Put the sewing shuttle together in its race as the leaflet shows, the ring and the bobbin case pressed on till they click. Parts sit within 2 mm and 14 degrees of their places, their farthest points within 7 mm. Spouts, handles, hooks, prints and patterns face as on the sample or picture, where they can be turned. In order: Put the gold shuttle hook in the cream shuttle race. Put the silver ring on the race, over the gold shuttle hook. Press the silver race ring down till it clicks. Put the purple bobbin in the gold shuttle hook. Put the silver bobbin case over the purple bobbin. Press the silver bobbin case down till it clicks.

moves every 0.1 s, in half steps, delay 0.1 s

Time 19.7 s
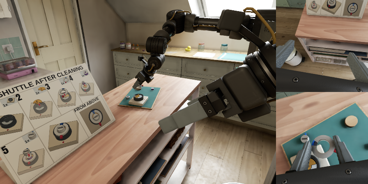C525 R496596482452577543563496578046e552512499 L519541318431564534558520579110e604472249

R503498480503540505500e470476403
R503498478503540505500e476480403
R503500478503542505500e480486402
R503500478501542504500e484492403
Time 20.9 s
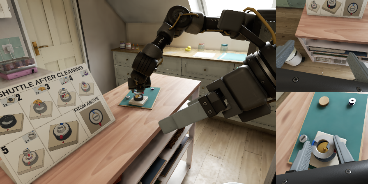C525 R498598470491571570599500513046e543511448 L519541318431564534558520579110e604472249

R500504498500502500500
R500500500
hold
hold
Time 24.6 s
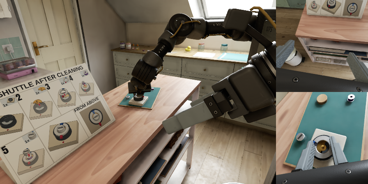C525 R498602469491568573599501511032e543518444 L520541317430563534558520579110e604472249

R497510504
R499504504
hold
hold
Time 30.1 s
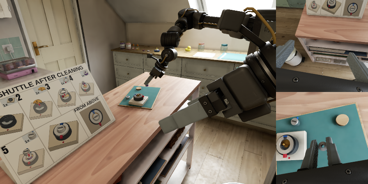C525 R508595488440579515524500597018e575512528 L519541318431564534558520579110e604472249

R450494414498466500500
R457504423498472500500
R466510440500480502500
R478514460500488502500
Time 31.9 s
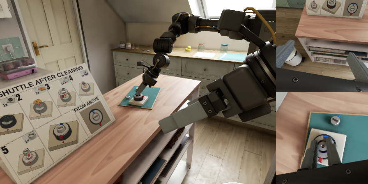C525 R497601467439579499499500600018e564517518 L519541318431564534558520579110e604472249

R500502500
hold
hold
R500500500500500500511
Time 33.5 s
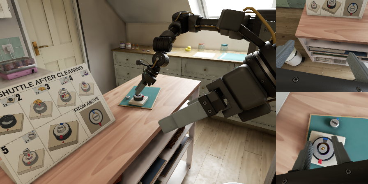C525 R495598468439579499498500600042e565515518 L519541318431563534558520579110e604472249

R437512541
R446528535499500504500
R460534524
R478530513
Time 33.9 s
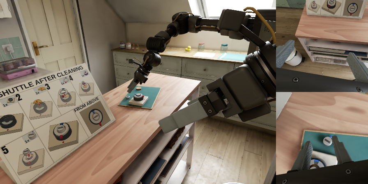C525 R484599476437578499499500600042e565517519 L519541318431564534558520579110e604472249

R491522507
R498512502
hold
hold
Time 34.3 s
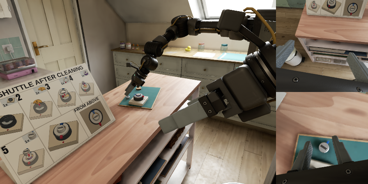C525 R480604478437577499499500600042e564521518 L519541318431564534558520579110e604472249

hold
R502508498
R502516498
R500522500
R498520500500500502491
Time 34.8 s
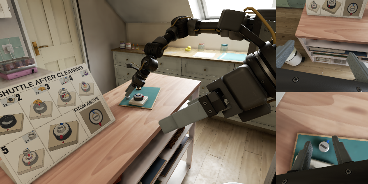C525 R481606477437577499499500600042e564522518 L519541318431564534558520579110e604472249

R500516500
R502512500
hold
hold
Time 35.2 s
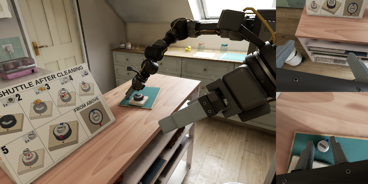C525 R481609477436577499499500600033e564525518 L519541318431564534558520579110e604472249

hold
R500500500500500500467
hold
hold
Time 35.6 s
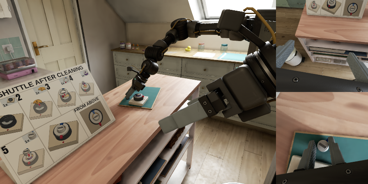C525 R481610477436577499499500600024e564525518 L519541318431564534558520579110e604472249

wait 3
R500486500500498500500
R502470498500494500500
R511448492500486500500
R527436482500476500500
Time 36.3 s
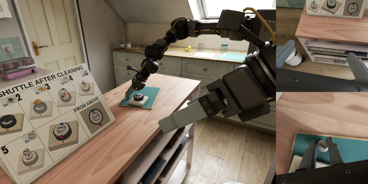C525 R481607477436577498497500600023e564523518 L519541318431564534558520579110e604472249

R545436472500468500500e534456533
R558450464500464500500e537460534
R560476462498468500500
R554498465498474498500
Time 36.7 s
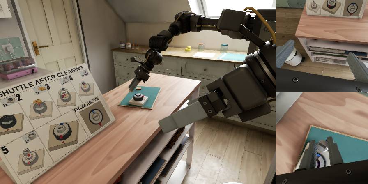C525 R489595472437577486477500597023e570515525 L519541318431563534558520579110e604472249

R536512477500482498500
R520518487500490500500
R509514495
hold
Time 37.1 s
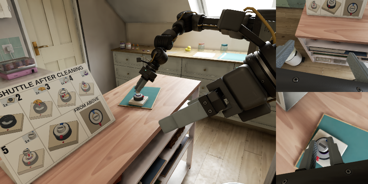C525 R497596467440577477464500593023e574516528 L519541318431564534558520579110e604472249

hold
R500502500
R498504500
R498508500
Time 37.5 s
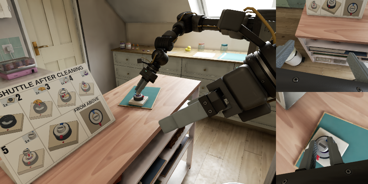C525 R497597467440577477464501593023e574516528 L519541318431564534558520579110e604472249

R500510502
R500514502
R500514500
R500512498
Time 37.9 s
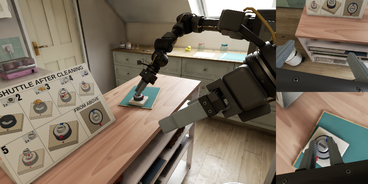C525 R497600467440577477464500593023e574518528 L519541318431564534558520579110e604472249

R500510500
hold
hold
hold
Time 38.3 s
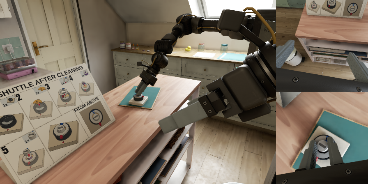C525 R497601467440577477464500593023e573519528 L519541318431564534558520579110e604472249

R502500500500500500510
hold
hold
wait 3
R498488500
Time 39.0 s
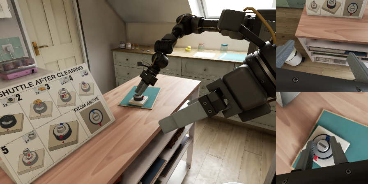C525 R497601467440577477464500593033e573519528 L519541318431564534558520579110e604472249

R496480499502500500475
R498482500
hold
hold
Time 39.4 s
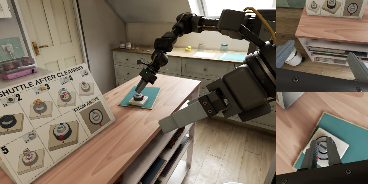C525 R496598467440577477464500593012e573518527 L519541318431564534558520579110e604472249

hold
R500500500
R500500500
R500504500
R500510500
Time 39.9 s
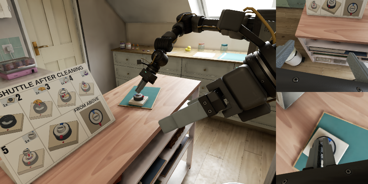C525 R496598467440577477464500593006e573517527 L519541318431564534558520579110e604472249

R500516500
R500520500
R502526500
R502534500
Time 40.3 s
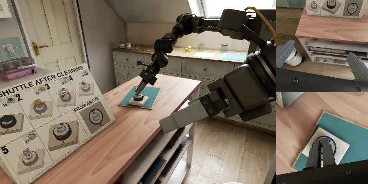C525 R496600467439576477464499593006e573519527 L519541318431563534558520579110e604472249

R500540502
R500544502
R500546502
R500544502
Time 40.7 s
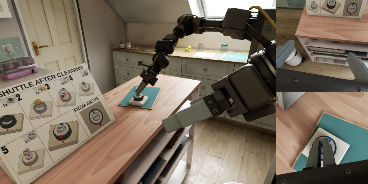C525 R496600467437574477465499594006e574520528 L520541317430563534558520579110e604472249

R500532502
R500518502
R500510502
R500504502e493486493
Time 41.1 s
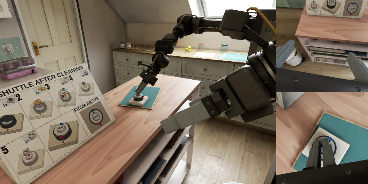C525 R496600467439576477464499593006e574520528 L520541318431563534558520579110e604472249

R500502500
R500502500
hold
hold
R500494500
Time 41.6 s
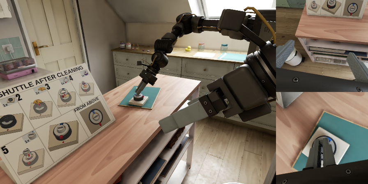C525 R496600467440577477464500593006e573518527 L519541318431563534558520579110e604472249

R502482500500500498540
R504460503498500500540
R512444504500500500540
R519434507500500500540
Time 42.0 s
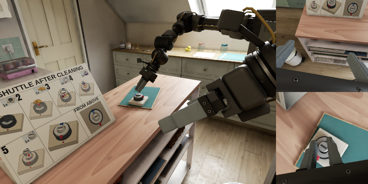C525 R497595467440577477464500593028e574516528 L519541318431564534558520579110e604472249

R527432510500500500540
R529442512500500500540
R527454510500500500540
R521470507500500498536
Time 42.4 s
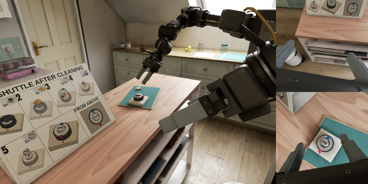C525 R502582469440577477464500593081e579508531 L519541318431563534558520579110e604472249

R514482504
R508492503
hold
hold
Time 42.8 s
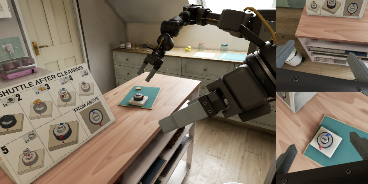C525 R505579470441577477464500593110e582506533 L519541318431564534558520579110e604472249

hold
hold
hold
hold
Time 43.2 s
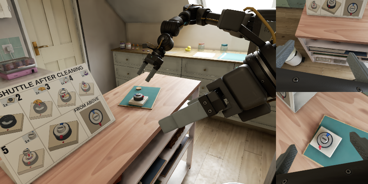C525 R505579470441577477464500593110e582506533 L519541318431564534558520579110e604472249

hold
hold
hold
hold
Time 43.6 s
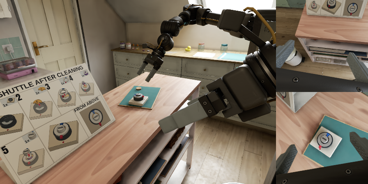C525 R505579470441577477464500593110e582506533 L519541318431564534558520579110e604472249

done
